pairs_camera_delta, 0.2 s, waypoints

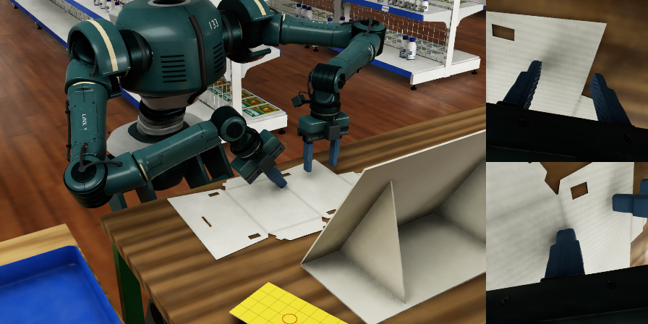R 84 44 1353, 55 59 59, 70 -71 6, 0. L 182 3 1408, -2 90 43, 89 -18 42, 60. Base. Camera 665, -2 -89 -45

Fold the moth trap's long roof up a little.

R: position x=+1 y=+13 z=+7 rotation rx=-0.2 ry=-0.5 rz=+1.3 | L: position x=+4 y=+12 z=+1 rotation rx=+0.3 ry=-0.1 rz=+0.2 | base forward=+0 left=+0 turn_left=+0.0
